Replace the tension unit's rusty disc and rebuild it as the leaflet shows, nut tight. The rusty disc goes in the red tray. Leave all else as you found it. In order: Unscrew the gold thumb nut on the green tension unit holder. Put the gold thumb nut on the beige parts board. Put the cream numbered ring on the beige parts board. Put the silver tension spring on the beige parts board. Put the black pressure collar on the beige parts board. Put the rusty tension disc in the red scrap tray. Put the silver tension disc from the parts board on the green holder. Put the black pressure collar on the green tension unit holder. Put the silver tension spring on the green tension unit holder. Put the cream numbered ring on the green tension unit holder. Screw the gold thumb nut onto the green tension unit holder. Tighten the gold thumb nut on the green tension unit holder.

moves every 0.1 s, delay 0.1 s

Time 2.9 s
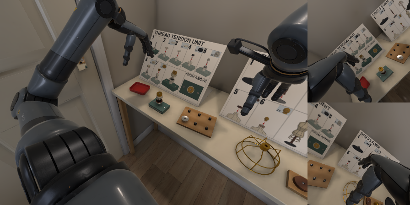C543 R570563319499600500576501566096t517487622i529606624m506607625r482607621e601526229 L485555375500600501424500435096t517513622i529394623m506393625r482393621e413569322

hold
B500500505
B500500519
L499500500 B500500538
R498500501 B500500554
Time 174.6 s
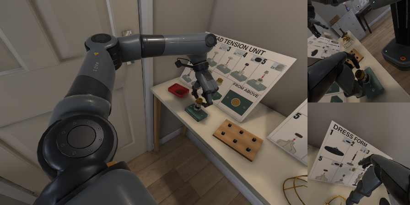C543 R628563287499600501598501521096t517487622i529606623m506607625r482607621e611529193 L552599361499600500443500582021t517479608i526429609m506455568r487459560e464541348

L498500501500448500500m500501505r500500505
L498500500500453500500m500501504r500500504
L499500500501456500500
L499500500501458500500
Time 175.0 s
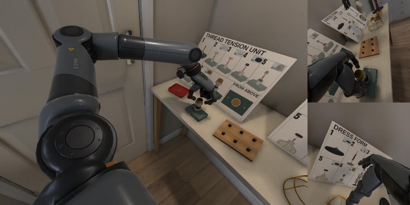C543 R628563287499600501598501521096t517487622i529606623m506607625r482607621e611529193 L551599362498600499402498521021t517480608i526428609m506456574r487460566e447535343

L499500499501461499500m500500501
L499500499501462499500
L499500499501460500500
L499500499501459500500e505500502
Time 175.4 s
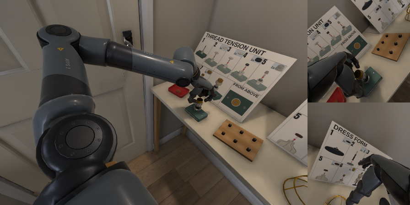C543 R628563287499600501598501521096t517487622i529606623m506607625r482607621e611529193 L550599362499600499407499463021t517480608i526428609m506456575r487460566e440534340

L499500499501455500500t500499500i500501500
L499499500501448501500t501496499i500504499m500500499r500500499
L499500500501444501500t500499500i500501500m500499500r500500501
L499500500502443501500t500497499i500502499m500500499r500500499
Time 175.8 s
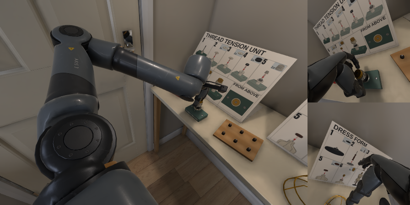C543 R628563287499600501598500521096t517487622i529606623m506607625r482607621e611529193 L550599361500600499456499410018t517478607i526430609m506456574r487460566e446535343

L499500499502442502500t500500501i500501500m500500501r500500501e555503512
L500500498501442502500t501500500
L500499498501450502500t500498499i499504499m500500498r500500498
L500500498500464502500t500496500i500504501m500499500r500500501e533499500
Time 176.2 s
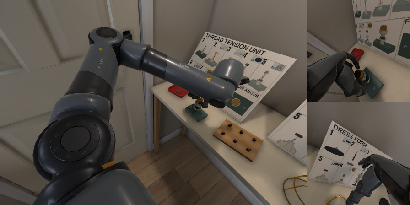C543 R628563287499600501598500521096t517487622i529606623m506607625r482607621e611529193 L549599361501600500539499408017t518477608i526431608m506456575r487460567e467537348

L500500498500477502500i500504500m500500501r500500501e522489497
L499500499500487501500t500500501i500504501m500500501r500500501
L499500500500501501500i500501500e501491498
L500500500499517501500t500499499i500502499m500500499r500500499e490489498
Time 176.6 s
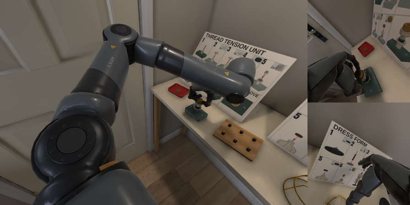C543 R628563287499600501598500521096t517487622i529606623m506607625r482607621e611529193 L549599360500600500564500423013t517475608i526436609m506456575r487460567e477535347

L500500501499532500500t501495498i500503498m500500497r500500497
L500500501499546499500i500505498
L499500501499555499500t500495498m500500497r500500497
L500500501499558499500i500505498m500500497r500500497
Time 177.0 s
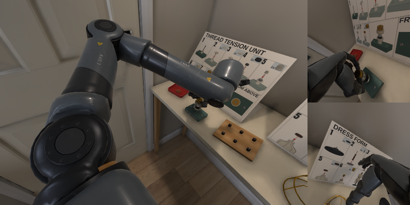C543 R628563287499600501598501521096t517487622i529606623m506607625r482607621e611529193 L550599361499600499515500401011t518473607i525437608m506456572r487460564e467533346

L501500501499558499500t500494499i499507498m500500497r500500497
L501500501499558498500m500500497r500500497
L501500501499554498500m500500497r500500497
L501500500499548499500t501494498m500500497
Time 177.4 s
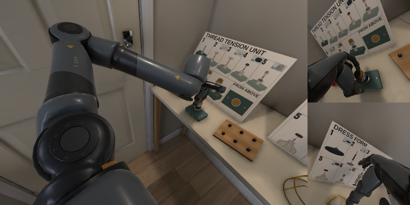C543 R628563287499600501598500521096t517487622i529606623m506607625r482607621e611529193 L550599361499600500434499425010t517473608i525437609m506456568r487460560e446533342

L501501500499543499500m500500497r500499497
L501501501499540499500
L501501501499538499500m500500497e507496502
L501501501499537500500m500499498r500499499
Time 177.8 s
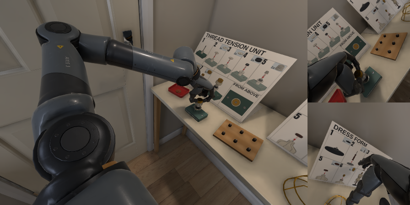C543 R628563287499600501598500521096t517487622i529606623m506607625r482607621e611529193 L551599362499600500402499481010t517473608i525437609m506456565r487459557e441532340

L502501501500538500500
L502501500499542499500e521514512
L502500500499545499500
L502500500499550500500
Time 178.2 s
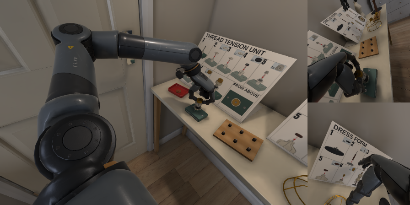C542 R628563287500600501598500521096t517487622i529606623m506607625r482607621e611529194 L551599362500600500408500540011t518473608i525437609m506455563r487458557e448534343

L502500499499553500500t500495498i500505497r500499500
L502500499498546500500t500498499i500502499r500499500
L502500500499533500500t500501500i500499500r500501500
L502500500500518500500t500502500i500499500r500501500
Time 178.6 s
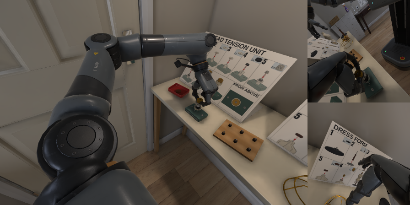C543 R628563287500600501598500521096t517487622i529606623m506607625r482607621e611529193 L551599361500600500456500590011t518473607i525436609m506455563r486457557e464541348

L501500499500506501500t499503500i500498500
Lt499503500i500498500
Lt499503500i500497500
L500500500500498501500t500503500
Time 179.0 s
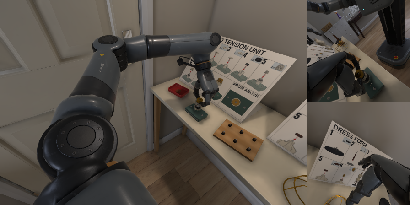C543 R628563287499600501598500521096t517487622i529606623m506607625r482607621e611529193 L552599361500600500465500594016t518476608i526434609m506455563r487458557e468542348

L500500501500488501500t500504500i500494500m500501505r500501504
L500500501500475500500t500502500m500500506r500502506
L498500501501460500500m500500506r500502506
L498500501501449500500m500500506r500500506
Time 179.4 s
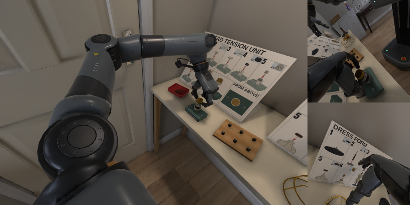C543 R628563287499600501598501521096t517487622i529606623m506607625r482607621e611529193 L552599361499600500442500581022t517480608i526428609m506455568r487460561e463542348

L498500501500448500500m500501505
L498500501500453500500m500501504e467484486
L499500500501456500500r500500501
L500499499501459500500m500500501r500500501
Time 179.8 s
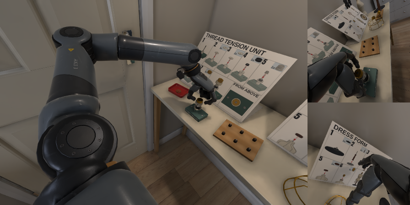C543 R628563287499600501598501521096t517487622i529606623m506607625r482607621e611529193 L551599362498600499402498520021t517480608i526428609m506456574r487459566e447536343

L499499499501461499500
L499499499501461499500
L499500499501460500500
L499500499501459500500t500499500i500501500
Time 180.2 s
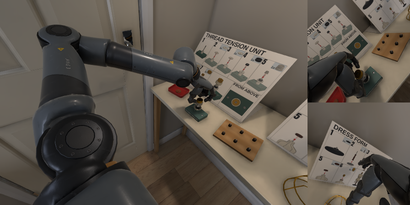C543 R628563287499600501598500521096t517487622i529606623m506607625r482607621e611529193 L550599362499600499408499461021t517480608i526428609m506456575r487459567e440534340

L499500499501455500500t500498500i500502499
L499500500501448501500t500494499i499506498m500500498r500500498
L499500500501444501500t500499500i500501500m500500501r500501500e540505515
L500499500502442501500t500496499i500504499m500500499r500500499
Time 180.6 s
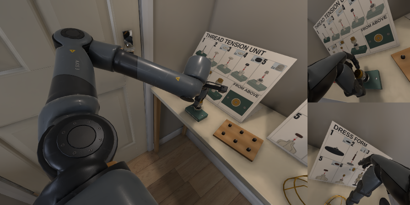C543 R628563287499600501598500521096t517487622i529606623m506607625r482607621e611529193 L550599361500600498458498409016t517476607i526431608m506456574r487459566e446537343

L500499499502442502500t500502500i500500501m500500501r500500501
L499499498501442503500t500496499i499505498m500500499r500500499e555507508
L500500498501450503500t501493498i500507497m500500497r500500497e547502503
L500500498501462502500t501487496i499512495e535493499
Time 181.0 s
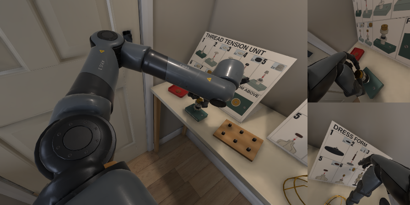C543 R628563287499600501598500521096t517487622i529606623m506607625r482607621e611529193 L549599361501600499541499409014t517475607i526434607m506456574r487460566e467539348

L500499499500477502500m500500497r500500497e522489497
L500499500500490501500t502487496i499511496m500500497r500500497
Lt502490497i499510497m500500497
L499500500t502494498i500506498m500500497r500500497
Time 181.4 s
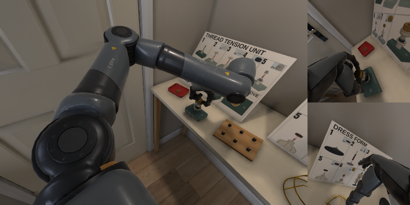C543 R628563287499600501598500521096t517487622i529606623m506607625r482607621e611529193 L550599360500600500566500425010t516472607i526436608m506456570r487460561e477537347

Lt502496498i500505498m500500497
Lm500500497r500499497
Lt501494498i499506498m500500497
L499501501499508500500t501492497i499508496
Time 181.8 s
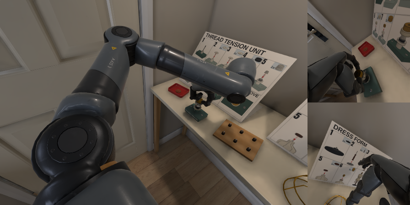C543 R628563287499600501598500521096t517487622i529606623m506607625r482607621e611529193 L550599360500600500566500424010t517472607i525437608m506456566r487459558e477537347

L499501501499519500500t501490497i499510496m500499498r500499499
L499501501500526500500t501489496i499511495
L499501501499529500500t502487495i499512494r500499499
L500501501499529499500e474495498
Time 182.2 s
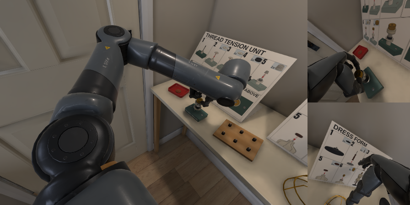C543 R628563287499600501598501521096t517487622i529606623m506607625r482607621e611529193 L550599361499600500541500409010t517472607i525437608m506455564r487458557e472536347

L500501501499529499500
L500501501499529499500
L500501501499529500500
L500501501499529500500
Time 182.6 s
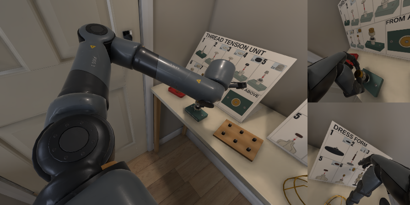C543 R628563287499600501598501521096t517487622i529606623m506607625r482607621e611529193 L550599361499600500498500400010t517472607i525437608m506455564r486458556e461535347

L500501501499529499500
L500501501499529499500
L501501501499529499500
L501500501499529499500
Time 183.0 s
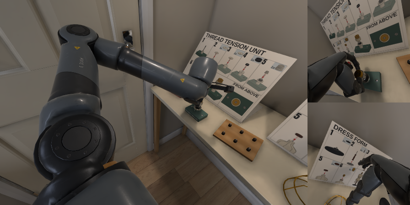C543 R628563287499600501598501521096t517487622i529606623m506607625r482607621e611529193 L550599362499600500456499410010t517472607i525437608m506455564r486458556e450535344

L501500500499529499500
L501501500500529500500
L501500500500529500500
L501500500499529499500e494493495
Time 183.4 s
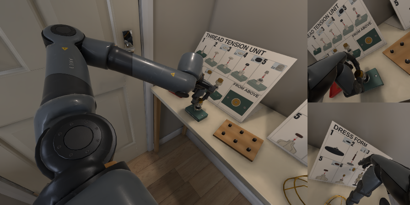C543 R628563287499600501598500521096t517487622i529606623m506607625r482607621e611529193 L550599362499600500422500438010t517472607i525437608m506455564r486458556e442534341

L502501500499529499500
L502501500499528500500t501489496i499510495
L502500500499528500500t501488495i499512494
L501501500500529500500
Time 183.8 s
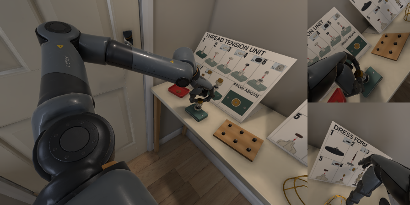C543 R628563287499600501598500521096t517487622i529606623m506607625r482607621e612529193 L551599362500600499403500476010t518472607i525437608m506455564r486458556e441532340

L501501500500529500500
L502501500500529501500
L502500500500530500500
L502500500499529500500
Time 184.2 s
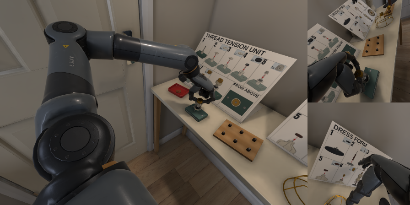C543 R628563287500600501598500521096t517487622i529606623m506607625r482607621e611529193 L551599362500600500402500519010t518472607i525437608m506455564r486458556e445533342

L502500500499529501500
L502500500500530501500
L502500500500530500500
L502500500500529500500e526506507
